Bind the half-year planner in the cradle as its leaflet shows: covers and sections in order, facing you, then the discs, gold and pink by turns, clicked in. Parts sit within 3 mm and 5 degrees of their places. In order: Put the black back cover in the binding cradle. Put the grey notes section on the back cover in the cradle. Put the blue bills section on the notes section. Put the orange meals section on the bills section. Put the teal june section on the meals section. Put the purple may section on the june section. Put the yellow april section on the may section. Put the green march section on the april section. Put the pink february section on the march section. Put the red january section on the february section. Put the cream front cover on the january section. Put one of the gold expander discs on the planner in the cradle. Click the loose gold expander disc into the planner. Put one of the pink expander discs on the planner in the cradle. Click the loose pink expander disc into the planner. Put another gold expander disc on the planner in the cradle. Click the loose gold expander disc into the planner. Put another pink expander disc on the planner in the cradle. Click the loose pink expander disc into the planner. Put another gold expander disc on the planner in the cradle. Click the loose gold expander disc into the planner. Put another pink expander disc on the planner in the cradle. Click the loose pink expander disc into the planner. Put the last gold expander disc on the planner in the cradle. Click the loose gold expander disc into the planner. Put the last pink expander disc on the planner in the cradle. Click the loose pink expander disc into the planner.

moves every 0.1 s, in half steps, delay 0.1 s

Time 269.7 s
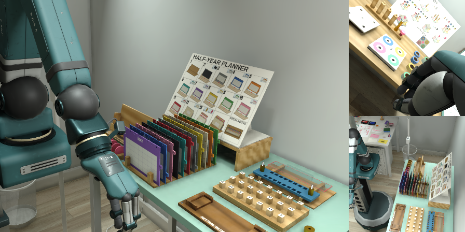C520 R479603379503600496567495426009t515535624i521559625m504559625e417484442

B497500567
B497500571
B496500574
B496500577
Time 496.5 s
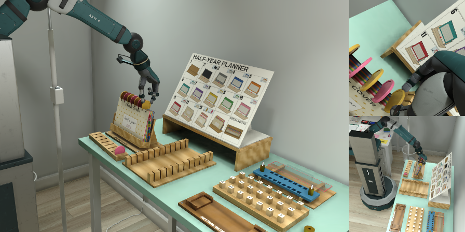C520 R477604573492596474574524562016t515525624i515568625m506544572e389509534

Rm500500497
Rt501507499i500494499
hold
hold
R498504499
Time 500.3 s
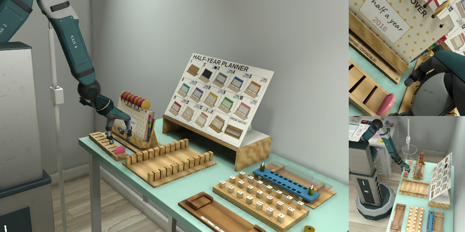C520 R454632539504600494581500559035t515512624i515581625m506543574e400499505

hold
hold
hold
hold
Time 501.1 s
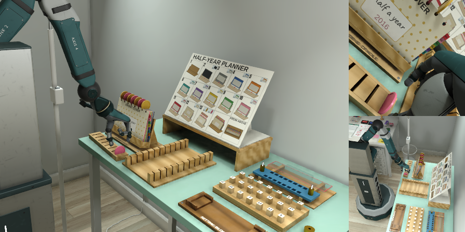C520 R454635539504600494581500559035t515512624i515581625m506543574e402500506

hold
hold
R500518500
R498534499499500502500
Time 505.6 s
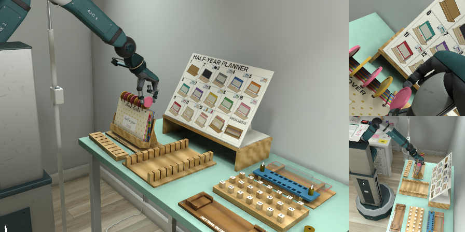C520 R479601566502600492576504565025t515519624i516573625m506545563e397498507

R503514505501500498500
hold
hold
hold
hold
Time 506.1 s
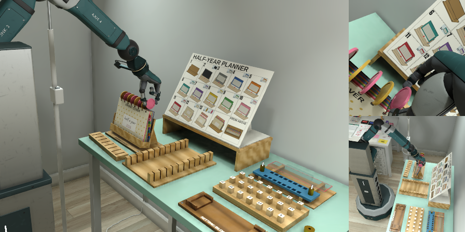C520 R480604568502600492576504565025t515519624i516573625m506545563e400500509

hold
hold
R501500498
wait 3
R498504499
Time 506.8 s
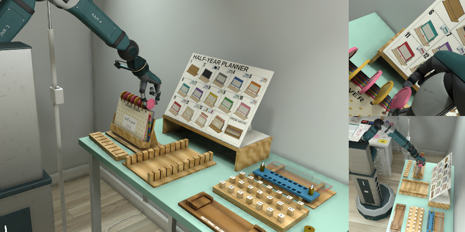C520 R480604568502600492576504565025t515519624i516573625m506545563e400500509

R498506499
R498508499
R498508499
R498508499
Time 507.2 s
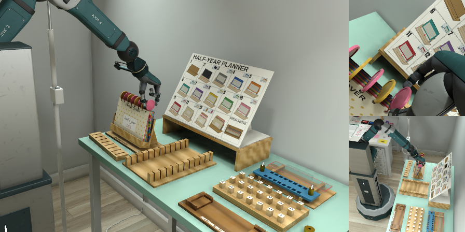C520 R480605567502600492576504565025t515519624i516573625m506545563e400500509

R498506499
R498504499
hold
hold
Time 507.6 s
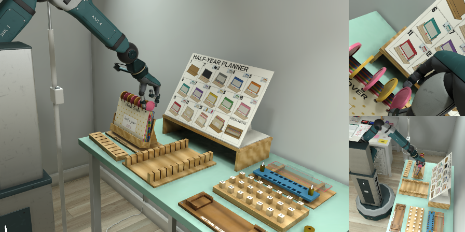C520 R480606567502600492576503565025t515519624i516573625m506545563e400501509

hold
R500504500t500505499i500495499
R498506499t499500500i500499500
R498506499t500498500i500502500
Rt500497500i500504500
hold
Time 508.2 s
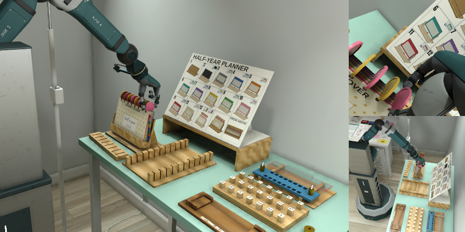C520 R480607567502600492576504565027t515518624i515574625m506545563e400501509

R500500500499500502500
R502500501494500510500m500499505
R505498504487500518500i500501500m500500506
R506498505485500524500m500500506
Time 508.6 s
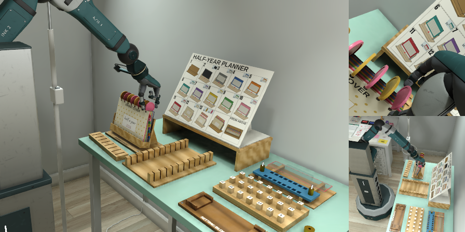C520 R479608567499600490576507564030t515516624i515578625m506544564e401502510

R505498504486502522500m500500506
R502490501491502513500m500499505
R498482499t500506500i500494500
R498478499t500502500i500499500m500500502
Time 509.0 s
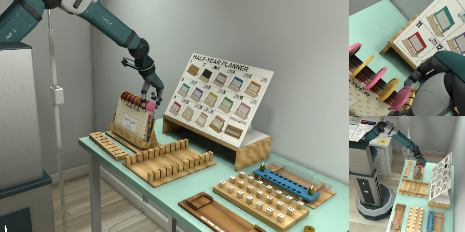C520 R480607567485597481574524562030t515516624i515578625m506544572e405505513

R498480499t500507500i500494500m500500499
R502490501t500504500i500495500m500500501
R503498503i500495500
R505502504t500503500i500495500
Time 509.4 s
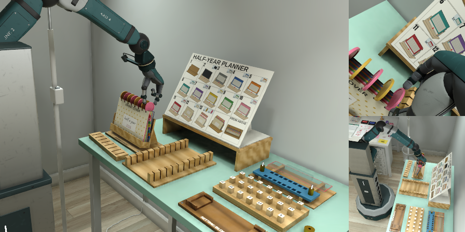C520 R480603567485597481574524562022t515521624i515573625m506543573e404504512

R505504504t500503500i500496500
R502508501t500504500
R498512499t500502500i500497500
R497514497t500504499i500494499m500500498
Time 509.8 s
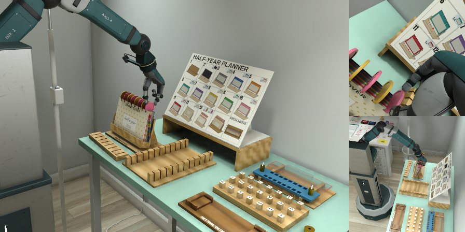C520 R480604568485597481574524562017t515524624i515569625m506543574e405505512

R497516497m500500497
R497516497m500500497
Rt501505499m500500497
Ri501495499
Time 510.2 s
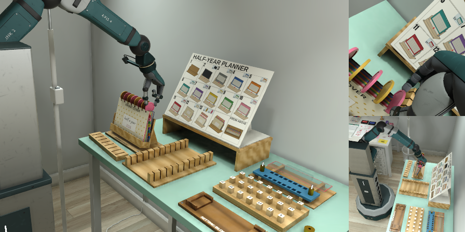C520 R480604568485597481575523562017t515523624i515568625m506543571e405505513

hold
R497512497
R498502499
R502488501t501504499i501496499
R503476503t500501500i500499500
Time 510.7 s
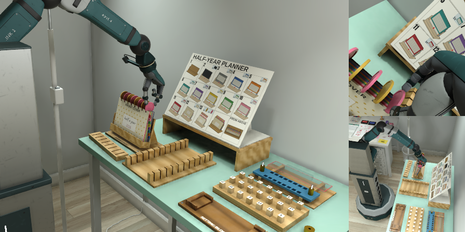C520 R481604568485597481574524562017t515524624i515568625m506543570e405505512

R502464501t500498500i500502500
R494452489503502497500t499488501i499513501m500500502
R487442475505506494500t500488501i500514501
R476436460511512491500i500511500m500500502
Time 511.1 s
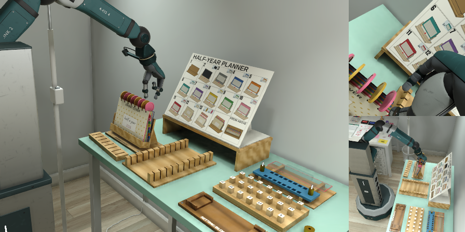C520 R480595567486597482575522562024t515520624i515573625m506543571e402503511

R470434450513514488500t500495500m500501503
R467434444513516488500
R468438445513516488500
R476452458511512491500m500500501
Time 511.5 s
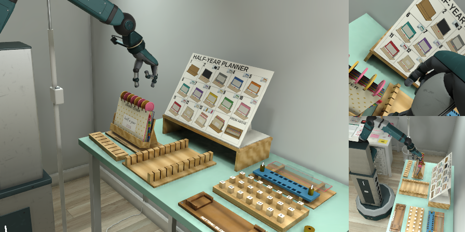C520 R474581557493600494583509555035t515513624i515581625m506544574e389491500

R484468473507508495500
R493486486
R500496494500500500500
hold
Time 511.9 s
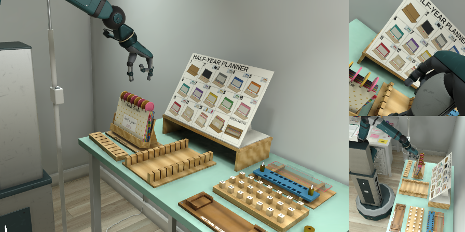C520 R471576552497600498586503551035t515512624i515581625m506544574e380487493

hold
hold
hold
hold
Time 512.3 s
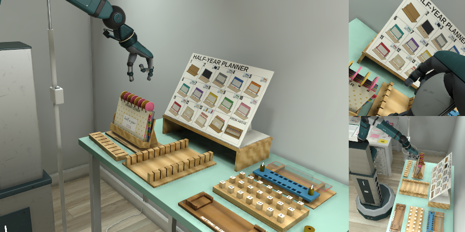C520 R471576552497600498586504551035t515512624i515581625m506544574e380487493

hold
hold
hold
hold
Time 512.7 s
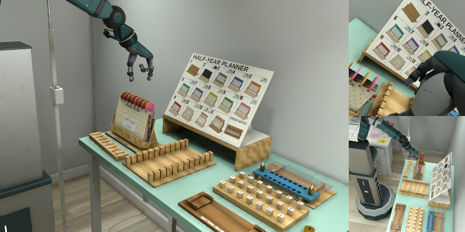C520 R471576552497600498586504551035t515512624i515581625m506544574e380487493

done
